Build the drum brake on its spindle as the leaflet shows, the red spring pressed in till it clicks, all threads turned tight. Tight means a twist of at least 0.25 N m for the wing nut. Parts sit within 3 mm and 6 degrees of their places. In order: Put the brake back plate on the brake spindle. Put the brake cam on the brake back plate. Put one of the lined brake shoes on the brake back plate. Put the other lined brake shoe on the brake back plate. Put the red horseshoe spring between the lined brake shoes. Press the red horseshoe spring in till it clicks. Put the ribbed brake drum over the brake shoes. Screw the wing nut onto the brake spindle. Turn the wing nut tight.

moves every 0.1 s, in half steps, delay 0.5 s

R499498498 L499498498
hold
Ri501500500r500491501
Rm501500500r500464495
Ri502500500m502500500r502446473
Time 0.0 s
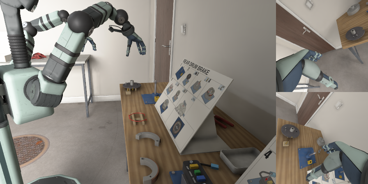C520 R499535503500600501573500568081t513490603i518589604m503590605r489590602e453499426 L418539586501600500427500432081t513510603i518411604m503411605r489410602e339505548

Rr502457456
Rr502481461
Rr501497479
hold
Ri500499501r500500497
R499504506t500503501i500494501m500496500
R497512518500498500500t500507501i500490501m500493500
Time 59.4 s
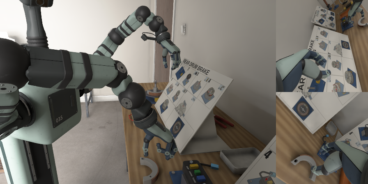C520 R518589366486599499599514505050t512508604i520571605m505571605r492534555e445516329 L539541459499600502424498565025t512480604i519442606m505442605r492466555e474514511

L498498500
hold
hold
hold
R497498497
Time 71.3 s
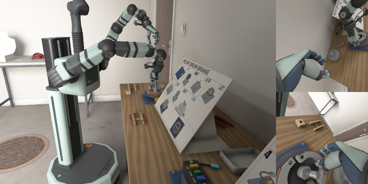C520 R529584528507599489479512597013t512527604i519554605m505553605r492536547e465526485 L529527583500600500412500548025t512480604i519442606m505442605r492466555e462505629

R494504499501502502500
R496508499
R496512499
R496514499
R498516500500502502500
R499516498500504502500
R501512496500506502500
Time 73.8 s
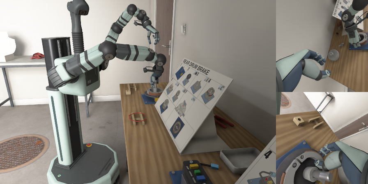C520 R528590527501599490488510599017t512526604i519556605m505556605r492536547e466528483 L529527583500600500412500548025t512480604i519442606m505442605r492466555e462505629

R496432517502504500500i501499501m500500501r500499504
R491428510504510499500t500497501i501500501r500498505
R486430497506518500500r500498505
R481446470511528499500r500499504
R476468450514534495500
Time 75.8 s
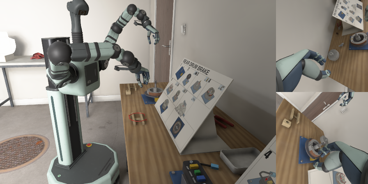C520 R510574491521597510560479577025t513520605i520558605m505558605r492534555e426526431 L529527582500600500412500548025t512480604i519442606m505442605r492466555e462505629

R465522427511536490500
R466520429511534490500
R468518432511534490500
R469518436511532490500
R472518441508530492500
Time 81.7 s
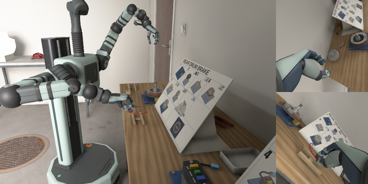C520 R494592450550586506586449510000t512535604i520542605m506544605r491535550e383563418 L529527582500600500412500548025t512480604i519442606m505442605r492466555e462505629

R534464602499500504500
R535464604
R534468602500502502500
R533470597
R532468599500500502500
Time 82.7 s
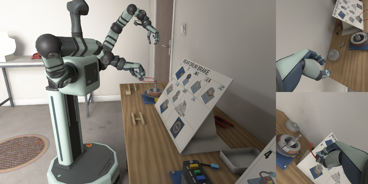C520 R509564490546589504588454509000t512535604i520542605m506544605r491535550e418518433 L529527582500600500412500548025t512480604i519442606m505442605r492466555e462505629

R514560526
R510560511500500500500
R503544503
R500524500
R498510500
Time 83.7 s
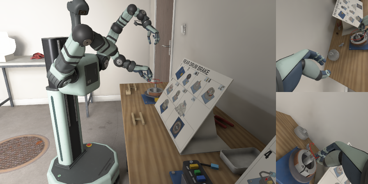C520 R519574516544590503590456509000t513535604i520542605m506544605r491535550e444509461 L529527582500600500412500548025t512480604i519442606m505442605r492466555e462505629

hold
hold
hold
R497500497
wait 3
R500502498501504504500
R502506499500508508500
R504512499498512514500
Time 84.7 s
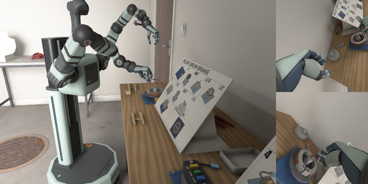C520 R519575516544590503589456509000t513535604i520542605m506544605r491535550e444510461 L529527583500600500412500548025t512480604i519442606m505442605r492466555e462505629

R506516500497516518500
R506516500497514518500
R504512501497510514500
R500506498498506508500
Rt500505498
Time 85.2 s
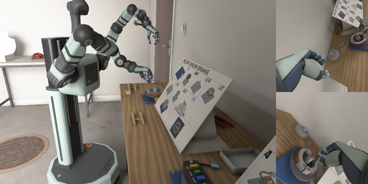C520 R519576515541591502591459507000t513535604i520542605m506544605r491535550e445509463 L529527582500600500412500548025t512480604i519442606m505442605r492466555e462505629

hold
hold
R498500500
hold
hold
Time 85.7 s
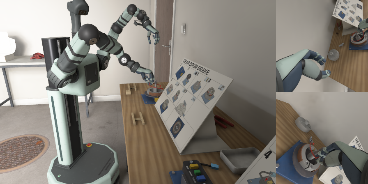C520 R521580515529596497596471498000t513535604i520542605m506544605r491535550e448509470 L529527583500600500412500548025t512480604i519442606m505442605r492466555e462505629

Rt501503499i500498499m499499500
hold
hold
R498500500500502498500r500500501
R498502501501504496500
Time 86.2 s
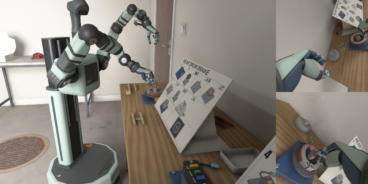C520 R521580515528596497596472498000t512536604i520542605m506544605r491535550e448509470 L529527583500600500412500548025t512480604i519442606m505442605r492466555e462505629

R498502501503504497500
R498502500503504497500
R497506497
R497508497
R498506500
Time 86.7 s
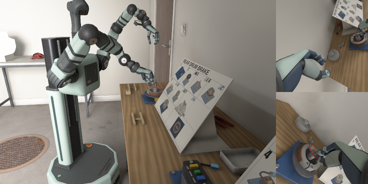C520 R521580515529596497596471497000t512535604i521542605m505545605r491535550e448509470 L529527582500600500412500548025t512480604i519442606m505442605r492466555e462505629

R500504502
hold
R498500501
R496502501500500498500
R494502499
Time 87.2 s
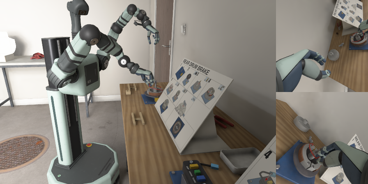C520 R521582515531595497595469494000t512535604i521542605m505545605r491535551e449509471 L529527583500600500412500548025t512480604i519442606m505442605r492466555e462505629

R495504497501500496500
R497502497
R499502498501500496500
R498500500
hold
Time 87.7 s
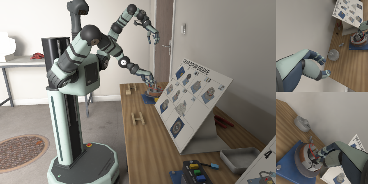C520 R521582516531595497595469495000t512535604i521542605m505544605r491535551e450510472 L529527583500600500412500548025t512480604i519442606m505442605r492466555e462505629

hold
R492510498t501502499e507510496
R488520499t500501500i500499500
R490518499t500499500i500501500m500501500
hold
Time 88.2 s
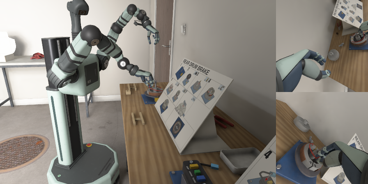C520 R521583516533594498594467494000t512536604i521542605m505544605r491535551e450510472 L529527582500600500412500548025t512480604i519442606m505442605r492466555e462505629

Rt500499500i500501500m500501500
Rt500499500i500502500m500502500
Rt500496500i500503500m500503500
Rt500491500i500509500m500507500r500500501
Rt501490500i500509500r500499503
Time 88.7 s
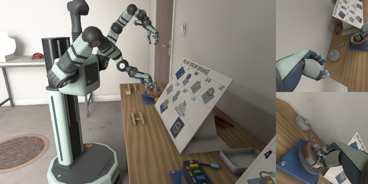C520 R520586516534594498594466494000t512534604i521542605m505545605r491535551e452512472 L529527582500600500412500548025t512480604i519442606m505442605r492466555e462505629

Rt501494500m500505500r500499503
Rt501499500i499502500m500501500r500499503
R497494497t500498500i499504500m500503500
R494490499t500494500i500507500m500506500
R492482500500496502500t500490500i500510500m500510500r500500501
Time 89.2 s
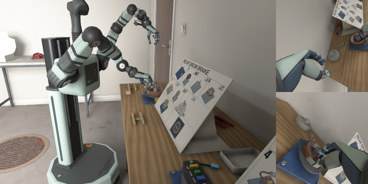C520 R519586516533594498594466494008t512529604i521548605m505550605r491535551e452512472 L529527583500600500412500548025t512480604i519442606m505442605r492466555e462505629

R492476500499492504500t500489500i500511500m500511500
R493470496499484506500t500488500i500511500m500511500
R495468497500476508500t500488500i500511500m500511500
R497464497499470510500t500488500i500511500m500511500
R499464498499466512500t500489500i500511500m500511500
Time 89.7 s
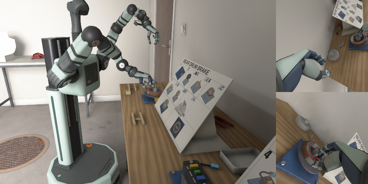C520 R519585516533594498594467495023t513522604i520557605m505557605r491534555e451511471 L529527583500600500412500548025t512480604i519442606m505442605r492466555e462505629

R500466498497464514500m501509500
R500470498497464514500
R507474498497464512500
R513480499497464512500
R520488501495464511500
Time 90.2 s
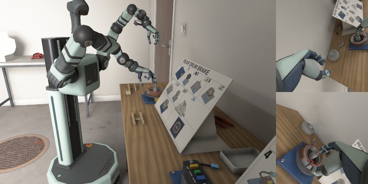C520 R518577516526596502595474514058t512504604i520575605m505574605r491534556e445510462 L529527582500600500412500548025t512480604i519442606m505442605r492466555e462505629

R526494503493464511500
R530498504493464511500
R532500502493464511500
R530502504493466511500
R526508503494470509500
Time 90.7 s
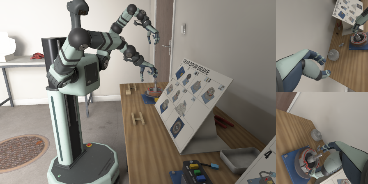C520 R520571515514599506588485545070t512498604i520580605m506581605r491534556e442513454 L529527582500600500412500548025t512480604i519442606m505442605r492466555e462505629

R518514503495480505500
R510522501497488503500
R504518499
R500514498
R499506498
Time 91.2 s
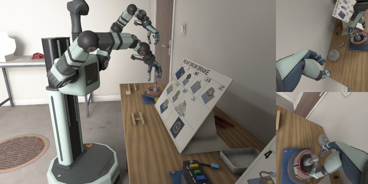C520 R528571516503600502570497571070t512498604i520580605m506581605r491534556e450516460 L529527582500600500412500548025t512480604i519442606m505442605r492466555e462505629

R496502499
R496500499
hold
hold
hold
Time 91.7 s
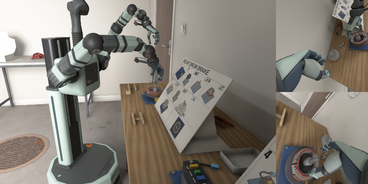C520 R531575517500600500564500577070t512498604i520580605m506581605r491534556e454518463 L529527582500600500412500548025t512480604i519442606m505442605r492466555e462505629

hold
R498508500
R496522499500498500500
R496534499
R498540500500498500500
R498538501
R496528499
R496518499
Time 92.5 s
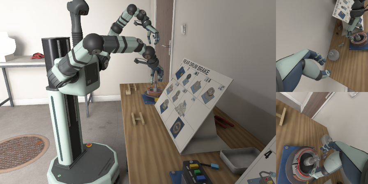C520 R530576517500600500564500577070t512498604i520580605m506581605r491534556e454519463 L529527583500600500412500548025t512480604i519442606m505442605r492466555e462505629

R498512500
R498514500
R496518499m499500500
R497524497i500501500
R497530497t501501501
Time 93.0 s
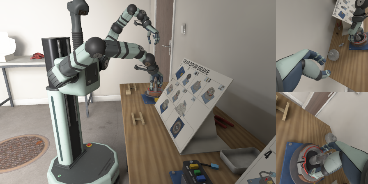C520 R530586517500600500563500578070t512498604i520580605m506581605r491534556e456522462 L529527583500600500412500548025t512480604i519442606m505442605r492466555e462505629

R497534497m500500501
R497536495
R496536493t502504501
Rt503505501
Rt503506501
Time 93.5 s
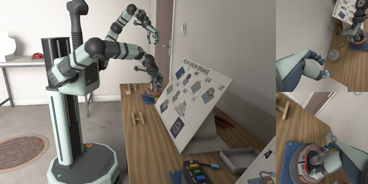C520 R530587517501600500563499577071t512497604i520580605m505580605r491534556e457523461 L529527583500600500412500548025t512480604i519442606m505442605r492466555e462505629

Rt504507501i500499500
Rt504507502m500500502
R494524490t504505502i500502500m500503502 L508502494t500503500i500497499m500497500
R495504488503500503500 L518508486t500507500i500493499m500493500e504496491
R497482489t505504502i500502500m500503501 L537518476500502500500t500510500i500490500m500490500e515496481
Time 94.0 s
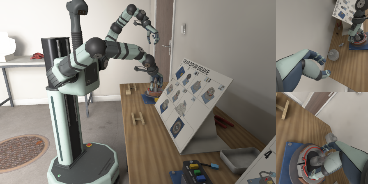C520 R531587518501600499563500578074t511495604i520581605m505580605r491534556e457523463 L529527583500600500412500548025t512480604i519442606m505442605r492466555e462505629

R497456489503500503500 L556526465500504500500t500511500i500489500m500489500
R493432488504502501500t501499500 L569534456500504500500t500511500i500489500m500489500
R487422480502506500500t498497499i500499500m500499499 L574540451t500511500i500489500m500490500
R477426461500514500500t497496498 L570544452500496498500m500493500
R466436438500522500500 L558544453499486498500
R454446420500528500500 L546546456499478498500
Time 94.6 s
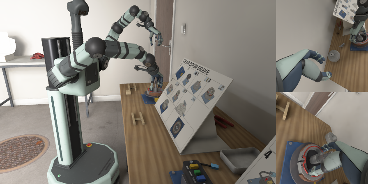C520 R530585516499600500563501578072t515499606i520584605m505584606r491534556e456523462 L535530579499600500413499549041t512487604i520434605m505434605r492466555e464504627

R449450410500532500500 L541550459500474498500
R450454407500534500500e432484452 L545558462500478498500
R452458405500536502500e435490456 L556568467500486500500
R454460404498536501500e437490465 L564574469498492500500
R459462401498536501500 L567576472499492498500
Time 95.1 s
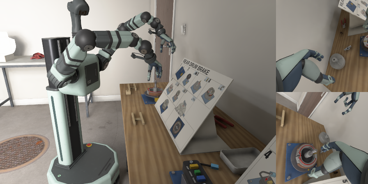C520 R525567506499600501572500569074t513496604i520583605m505583605r491534556e447514458 L553541567499600500410499544065t512500605i520421605m505422605r492466555e476506615

R457460400498534501500 L560572476500484498500
R452458405500532500500 L552568482500474498500
R446452414500530500500 L547564485500468498500
R440448421498530501500 L542560488499468498500
R434442425498530501500e452494494 L533548492499472498500
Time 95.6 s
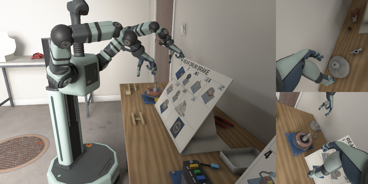C520 R513556481499600501590500543075t513495604i520583605m505583605r491534556e428510446 L568559558499600500405499530066t512500604i520421605m505422605r492466555e487512604

R431440431498530501500e458498493 L523534498500478500500
R432438433498532500500e464492505 L513518499500486500500
R436440436498532501500 L504508499
R447448449500528502500 L500502502
R461462465500520502500e493490513
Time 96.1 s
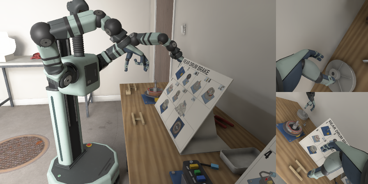C520 R500544457499600501599501516075t513495604i520583605m505583605r491534556e411508441 L582576554500600500400500506066t512500604i520421605m505422605r492466555e497522590

R478478480498512501500e503496503
R490490491
hold
R500500502500500500500
hold
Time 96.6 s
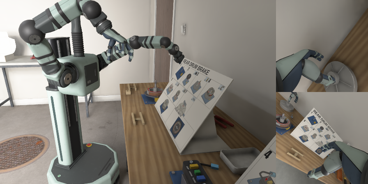C520 R484530441499600502599501489075t513495604i520583605m505583605r491534556e400505442 L584580553500600500400500498066t512500604i520421605m505422605r492466555e499527583

hold
R497498503
R497498503
hold
R499498504 L497500503
R499498506
L499498504
hold
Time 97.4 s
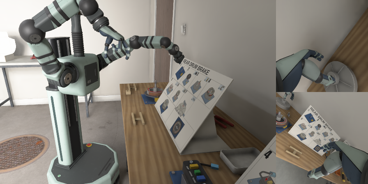C520 R482528439498600501599502486075t513495604i520583605m505583605r491534556e400505443 L585580553500600500400500498066t512500604i520421605m505422605r492466555e499527584

hold
L492508506t500499500i500501500m500502500
L488516514t500495500i500505500m500505500
L484526523i500508500m500505500
L481534526t500495500i500505500m500505500
L482538522t500495500i500505500m500505500
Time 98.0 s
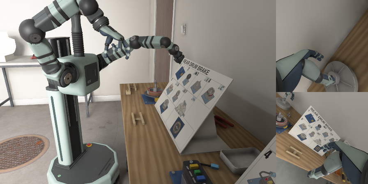C520 R482528439498600501599502486075t513495604i520583605m505583605r491534556e400505443 L585580554500600500400500498066t512500604i520421605m505422605r492466555e499527584

L486538515t500495500m500505500
L492532506t500499500i500501500m500501500
L497522503t501493500i500503500m500503500r500500499
L500510502t500499500i500501500m500501500r500501500
Lt500496500i500502500m500503500r500501500
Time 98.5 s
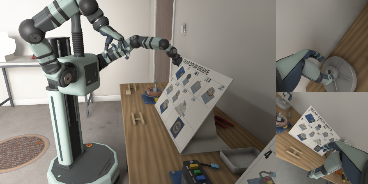C520 R482528439498600501599502486075t513495604i520583605m505583605r491534556e400505443 L582585557500600500400500498056t512495604i520428605m505427605r492466555e499526591

L498500501t500501500i501500500m501500500r500500501
Lm500499500e504510499
Lm500499500
hold
Lt500498500i500502500m500502500
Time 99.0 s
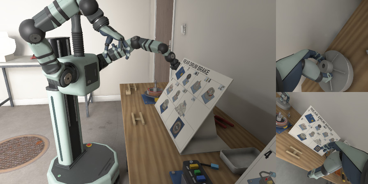C520 R482528439498600501599502486075t513495604i520583605m505583605r491534556e400505443 L580592559500600500400500498045t513489605i519432605m505432605r492466555e500528595

Lt500495500i500505500m500505500
hold
Lt500495500i500505500m500505500
Lt500496500i500505500m500505500
Lt500501500i500506500m500505500
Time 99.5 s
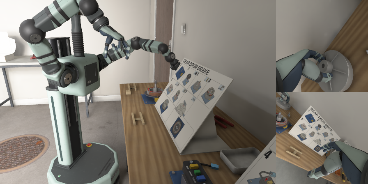C520 R482528439498600501599502486075t513495604i520583605m505583605r491534556e400505443 L580593559500600500400500498045t513490605i520432605m505431605r492466556e500529595

Li500506500m500505500
Li499501500m500505500
Lm500505500
R498498501 Lt500494499i499504499m500502499r500500499
Lt501486498i499509498m500505498r500500498
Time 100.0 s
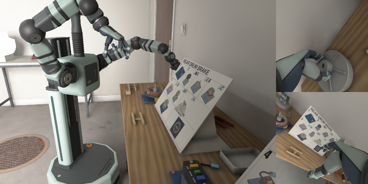C520 R482528440499600501599502486075t513495604i520583605m505583605r491534556e400505443 L580593559500600500400500498035t513485605i520438605m505438605r492466556e500529595

Lt501482497i499510498m500507497r500500497
hold
Lt501482496i499510497m500508497r500500498
Li499511497r500500498
Lt501482496r500500498
Lt501481496m499508497r500500498
L498496501m499509497r500500498
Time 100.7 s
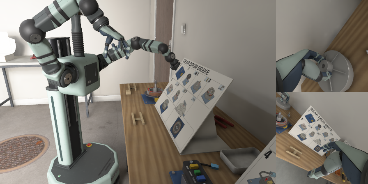C520 R482528439498600501599502486075t513495604i520583605m505583605r491534556e400505443 L580593559500600500400500498030t513485604i520442605m505443605r492466555e500529595

L498490501t502480495i498511497r500500498
L496476499i498512497r500499498
L493450496t502478495r500499498
L488428489t502476494i498514496m500510496
L477416476r500499499
L467418461
L453430442r500499499
L440444429502502500500
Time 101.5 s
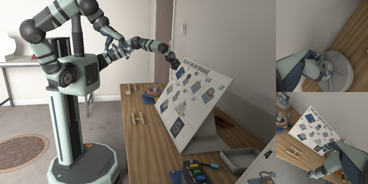C520 R482528439498600501599502486075t513495604i520583605m505583605r491534556e400505443 L580592559499600500400499498029t513485605i520442605m505444605r492466549e500528595

L432456421
L431460416
L433462417
L434464421500502500500e461474443
L444470436e460474448
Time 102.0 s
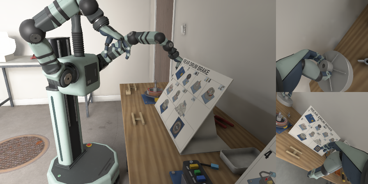C520 R482528440498600501599502486075t513495604i520583605m505583605r491534556e400505443 L574572550500600500400500498029t513484605i520442606m504444605r492464547e494519589

L457476452
L476486473
L492494492
L499496504
hold
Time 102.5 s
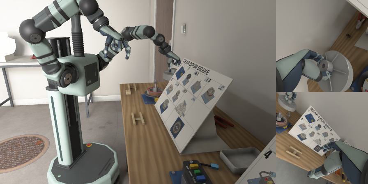C520 R482528439498600501599502486075t513495604i520583605m505583605r491534556e400505443 L557562528500600501400500500029t513484605i520442606m504444605r492464547e486511576

hold
hold
hold
hold
hold
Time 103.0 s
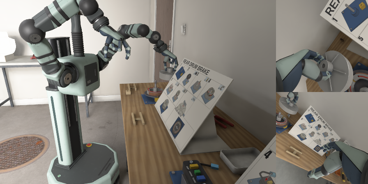C520 R482528439498600501599502486075t513495604i520583605m505583605r491534556e401505443 L551559521499600501400499500029t513484605i520442606m504444605r492464547e481509570

hold
L491498502
L482498499
L462500496499500498500
L440502493
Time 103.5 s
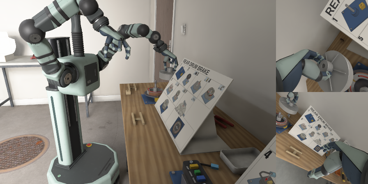C520 R482528439498600501599502486075t513495604i520583605m505583605r491534556e400505443 L551559521499600501400499500029t513484605i520442606m504444605r492464547e481509570

L428504492498498500500
L426508491498498500500
L437516494
L457524497498500500500
L479530501
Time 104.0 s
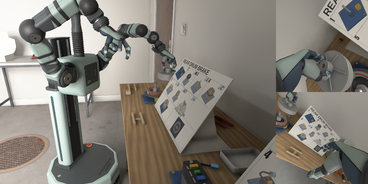C520 R482528439498600501599502486075t513495604i520583605m505583605r491534556e400505443 L549560520500600501400500500029t513484605i520442606m504444605r492464547e480508572

L491534502
L498532501
L498526501
L499524504
L499528504
